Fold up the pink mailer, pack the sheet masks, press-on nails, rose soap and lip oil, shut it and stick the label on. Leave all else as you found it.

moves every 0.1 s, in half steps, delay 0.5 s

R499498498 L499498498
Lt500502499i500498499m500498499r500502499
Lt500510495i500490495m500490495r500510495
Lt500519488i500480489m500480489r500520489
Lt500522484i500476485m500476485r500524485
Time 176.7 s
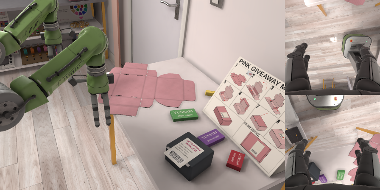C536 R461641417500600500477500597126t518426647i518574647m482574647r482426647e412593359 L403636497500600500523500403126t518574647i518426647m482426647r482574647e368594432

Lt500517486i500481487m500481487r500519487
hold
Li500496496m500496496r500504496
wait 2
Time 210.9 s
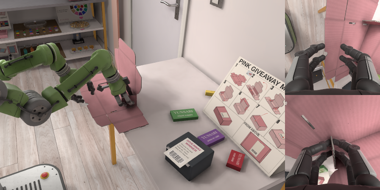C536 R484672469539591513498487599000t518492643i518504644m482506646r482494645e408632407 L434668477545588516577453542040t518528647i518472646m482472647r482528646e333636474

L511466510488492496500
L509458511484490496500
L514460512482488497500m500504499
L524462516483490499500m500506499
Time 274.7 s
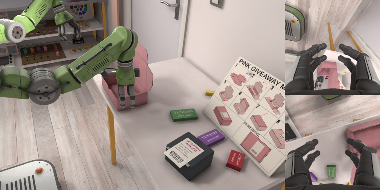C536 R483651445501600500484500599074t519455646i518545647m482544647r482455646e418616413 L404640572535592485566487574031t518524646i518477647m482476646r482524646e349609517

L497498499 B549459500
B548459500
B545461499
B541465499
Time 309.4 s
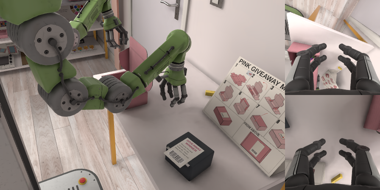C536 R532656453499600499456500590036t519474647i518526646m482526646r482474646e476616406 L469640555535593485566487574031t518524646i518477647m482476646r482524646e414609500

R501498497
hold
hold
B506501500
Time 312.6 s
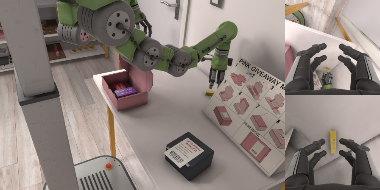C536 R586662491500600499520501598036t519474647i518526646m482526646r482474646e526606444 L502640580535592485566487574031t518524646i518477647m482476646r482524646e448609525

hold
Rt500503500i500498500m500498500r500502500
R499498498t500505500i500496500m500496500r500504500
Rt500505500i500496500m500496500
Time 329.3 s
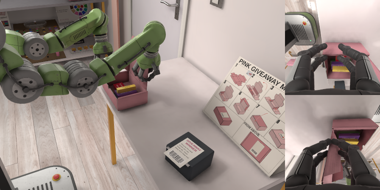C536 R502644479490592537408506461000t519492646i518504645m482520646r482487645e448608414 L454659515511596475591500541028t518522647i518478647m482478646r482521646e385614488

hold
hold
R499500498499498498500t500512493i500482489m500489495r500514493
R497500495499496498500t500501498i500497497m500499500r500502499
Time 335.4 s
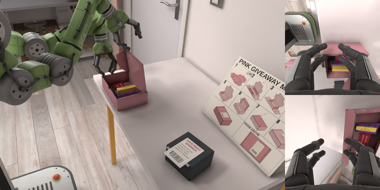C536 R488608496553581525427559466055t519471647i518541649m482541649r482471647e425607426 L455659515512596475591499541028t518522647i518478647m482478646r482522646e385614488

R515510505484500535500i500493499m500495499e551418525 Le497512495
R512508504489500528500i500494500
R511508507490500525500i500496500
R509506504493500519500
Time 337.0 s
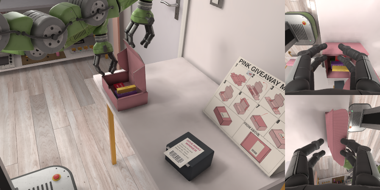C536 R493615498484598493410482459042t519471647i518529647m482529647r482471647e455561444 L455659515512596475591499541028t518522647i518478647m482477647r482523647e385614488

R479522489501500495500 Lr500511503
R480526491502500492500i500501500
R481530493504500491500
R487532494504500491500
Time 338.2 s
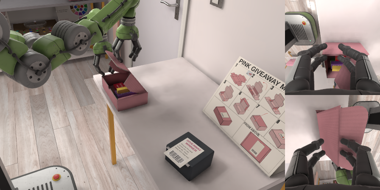C536 R480629492492600496409491458042t519471647i518529646m482529646r482471647e441583434 L455659515512596475591499541028t518522647i518478647m482478647r482523647e385615488

R473540486515500467500i500492499m500492500
R476540487516500465500i500491499m500491499
R479538489516500465500i500491498m500490499 Lr500509503
R484538493516500465500i500491498m500490499
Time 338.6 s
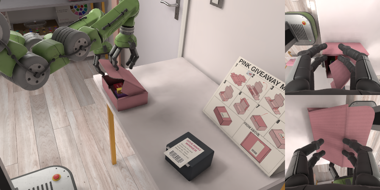C536 R476638491490599495410489459049t519471647i518535648m482535647r482471647e440587434 L454659515512596475591499541028t518522647i518478647m482478647r482523647e385615488

R489538493516500465500i500491498m500490499
R492534495515500467500i500491498m500491498
R495528496511500472500m500491498 Lr500508503
R500516500507500481500
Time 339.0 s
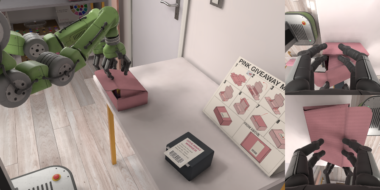C536 R470646488513599506410514459047t519471647i518533648m482533647r482471647e427604423 L454659515512596475591499541028t518522647i518478647m482478647r482523647e385615488

Ri500493499
Ri500494499 Lr500507502
hold
hold
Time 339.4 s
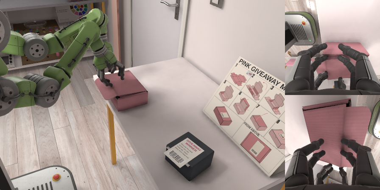C536 R467653486535592517416539461043t519471647i518529646m482529647r482471647e416618411 L454659515513596476591499541028t518522647i518478647m482478647r482523647e385615488

R502474499499500503500 Lm500493503
R496444498495500508500i500495500m500494499
R496434498495502510500 Lr500506502
R501434502495502510500i500502501m500502501
R510432505496500509500i500505501m500505501 Lm500493502
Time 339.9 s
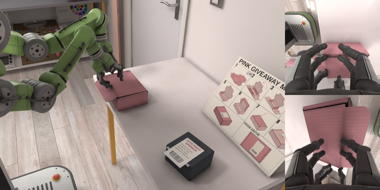C536 R467654486539590518418544462042t519471647i518528646m482528646r482471647e413620407 L454659515513596476591499541028t518522647i518478647m482478647r482523647e385615488

R517432508496500509500m500506501
R520434509495500508500i500504500
R516436507497500507500
R497446499499500505500 Lr500507502
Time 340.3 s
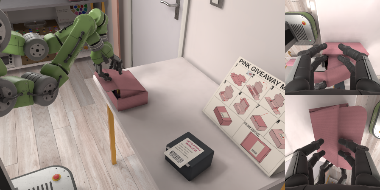C536 R466643485534593516416538461037t519471647i518523646m482523646r482471647e415616410 L455659515512596475591499541028t518522647i518478647m482478647r482523647e385615488

R474460488498500504500 Lm500495503
R450480476498500504500
R436496471
R431504467
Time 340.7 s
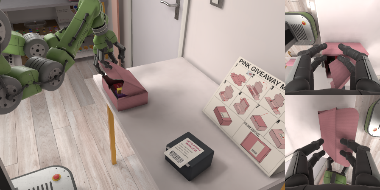C536 R469629487529595513414531460042t519471647i518528647m482528647r482471647e420606417 L455659515512596475591499541028t518522647i518478647m482477646r482522646e385615488

R435506469497500502500
R461506482
R487504494
hold
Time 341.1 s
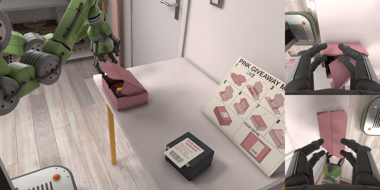C536 R461621483526596513413529460042t519471647i518529646m482529647r482471647e418600416 L455659515512596475591499541028t518522647i518478647m482477646r482522646e385615488

Lm500495504r500505503
R500508500500500500500
R488532496502500496500
R478558490505500492500
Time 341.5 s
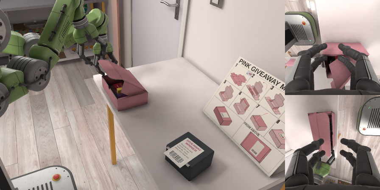C536 R450622478526596512413528460042t519471647i518529646m482529647r482471647e412601409 L455659515512596476591499541028t518522647i518478647m482478646r482523646e385615488

R475570490504500491500 Lm500495503
R479566492504500491500 Lr500505502
R495546499
R510526505502500499500
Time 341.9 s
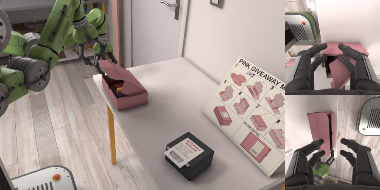C536 R449623478526596512413528460042t519471647i518529646m482529647r482471647e412601409 L455659515512596475591499541028t518522647i518478647m482478647r482523647e385615488

R516522507502500496500
R509526504504500491500
R503530501506500487500 Lm500495502r500505501
R501532502507500484500
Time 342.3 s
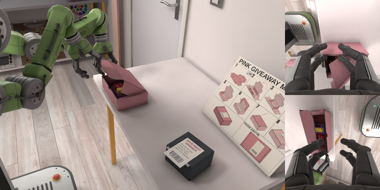C536 R444637476532594515415535461042t519471647i518529646m482529647r482471647e407613402 L455659515512596475591499541028t518522647i518478647m482478647r482523647e385615488

R504534502508500483500 Lr500504501
R509534504508500483500
R512536504507500484500
R513536506507500484500r500496500
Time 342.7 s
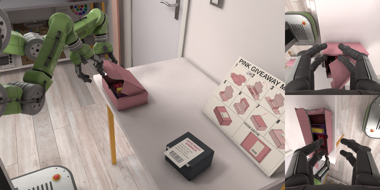C536 R446642477537592517417540462043t519471647i518529646m482529647r482471647e407618400 L455659515512596475591499541028t518522647i518478647m482478647r482523647e385615488

R517534508506500487500 Lm500494503
R520532509506500487500r500494501 Lr500502502
R522530510506500487500
R526526512504502488500r500493501
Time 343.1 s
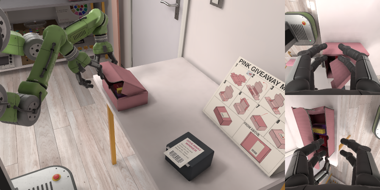C536 R447648477548585523423553465043t519471647i518529646m482529647r482474646e404624394 L454659515512596476591499541028t518522647i518478647m482478646r482523647e385615488

R529524513504502491500
R529522513504500491500r500494501
R529516513503500493500
R530512515 Lr500502502
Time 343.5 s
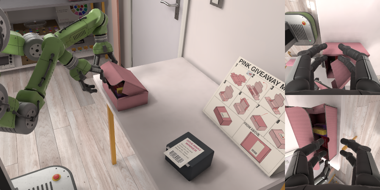C536 R450655479557577527430563468043t519471647i518529646m482529647r482474646e403628390 L454659515512596476591499541028t518522647i518478647m482478646r482523647e385615488

R532506514498500504500 Lr500502501
R528502511495500508500r500499500
R519498507 Lr500502501
R505502501
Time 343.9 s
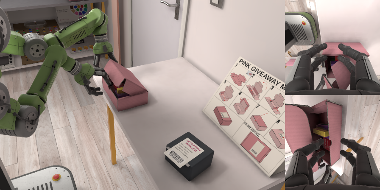C536 R455659481563571530435570470043t519471647i518529646m482529647r482470647e403630389 L455659515512596476591499541028t518522647i518478647m482478646r482523647e385615488

R484502493502502499500r500500501
R467498485501502497500 Lr500501501
R461490482499500503500r500501500
R461480482496500509500
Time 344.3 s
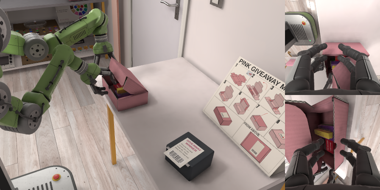C536 R461659483562573529434568469043t519471647i518529646m482529647r482469647e404630392 L455659515512596476591499541028t518522647i518478647m482478646r482523647e385615488

R462472483492500514500r500502499
R466464486489500521500
R469454488488500526500
R479446492486500527500
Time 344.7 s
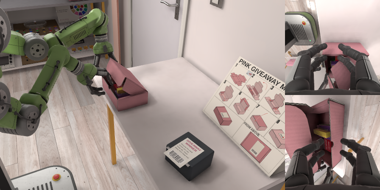C536 R456659481563572529434569470043t519471647i518529646m482529647r482469648e404630390 L455659515512596475591499541028t518522647i518478647m482477646r482523647e385615488

R498436501486500527500
R521434511488500526500 L495526496
R544450522488500523500
R563468530489500521500 Lr500501501
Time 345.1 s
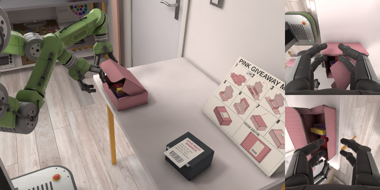C536 R448652477554581525427559466043t519471647i518529646m482529647r482471647e403628389 L455659515512596475591499541028t518522647i518478647m482477646r482522647e385615488

R571478532493500519500 Lm500495503
R567484529493500516500
R542492519 Lr500501501
Lm500496503
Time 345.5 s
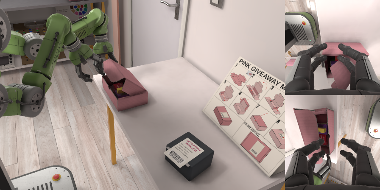C536 R448639478537591517417541462043t519471647i518529646m482529647r482471647e406619400 L455659515512596475591499541028t518522647i518478647m482477646r482522647e385615488

R500500500
hold
hold
hold
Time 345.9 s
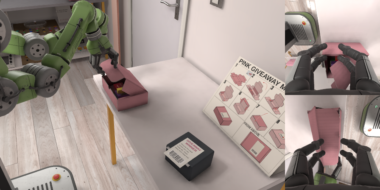C536 R462635484525596511413527460043t519471647i518529646m482529647r482471647e416610414 L455659515512596475591499541028t518522647i518478647m482477647r482522647e385615488

Lm500497503
R500500500
hold
hold
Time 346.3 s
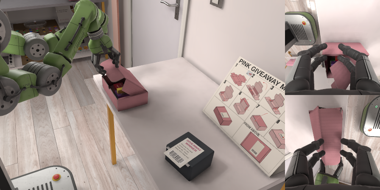C536 R462635484525596512413528460043t519471647i518529646m482529647r482471647e417609415 L455659515512596475591499541028t518522647i518478647m482477647r482522647e385615488

hold
R508512502504500491500
R512522504509500480500
R513524506511498479500
R516522507508498483500
R519522507
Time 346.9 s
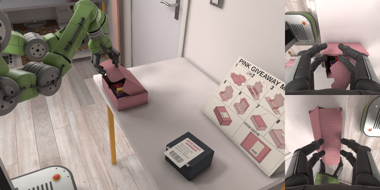C536 R462635484525596512413528460043t519471647i518529646m482529647r482471647e417609415 L455659515512596475591499541028t518522647i518478647m482477647r482522647e385615488

R521522508500500500500
R523520512496500509500 Lr500500502
R524518513491502520500m500498500 Lr500500501
R521522511488500523500 Lm500497502
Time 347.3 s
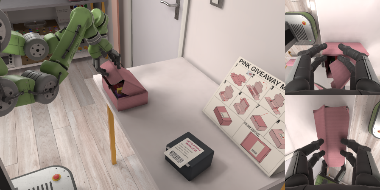C536 R465638485537591517417541461043t519471647i518529646m482529647r482471647e415615412 L455659515512596475591499541028t518522647i518478647m482478647r482523647e385615488

R516524507490500522500i500498500 Lr500500501
R509516504495500515500m500496499
R505506501i500497500 Lr500500501
Ri500496500
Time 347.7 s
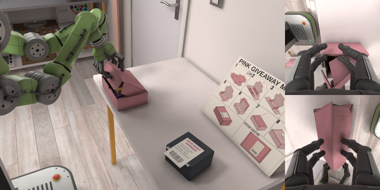C536 R468643487534593516416537460044t519471647i518530646m482531647r482471647e416616413 L455659515512596475591499541028t518522647i518478647m482478647r482523647e385615488

Rm500495499
R503504501i500496500
R499514498503500493500i500496500
R495524496506500487500i500496500m500495500
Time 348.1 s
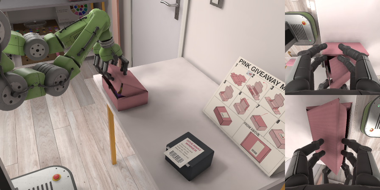C536 R470646488521597510412523459045t519471647i518531647m482531647r482471647e422612419 L455659515512596475591499541028t518522647i518478647m482477647r482522647e385615488

R492528495507500481500i500495500
R492526495509500480500m500495500
R492526495509500480500m500495499 Lm500498503
R492526495508500483500t500498500i500499500m500498499r500497500 Lm500498502r500499500
R493522497500500500500t500497500i500501500m500500499
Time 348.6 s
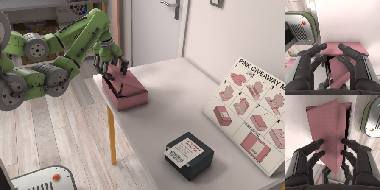C536 R470647488522597511412525459044t519471647i518530647m482530646r482471647e422613418 L455659515512596475591499541028t518522647i518478647m482477647r482522647e385615488

R496518498490500518500t500498500r500498500 Lm500498502r500499500
R498514497486500527500t500496500i500504500m500504500r500496500
R496512498486500532500t500498500r500498500
R496512498486500532500t500497500i500505500m500505501r500496500
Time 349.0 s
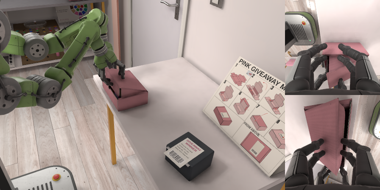C536 R468652487535592516416539461042t519471647i518529647m482529647r482471647e416620411 L455659515512596476591499541028t518522647i518478647m482477647r482522647e385615488

R496516498487500529500m500504501
R497518499489500521500r500498500
R500516500493500511500
R500510500499500505500 Lm500499503r500499501
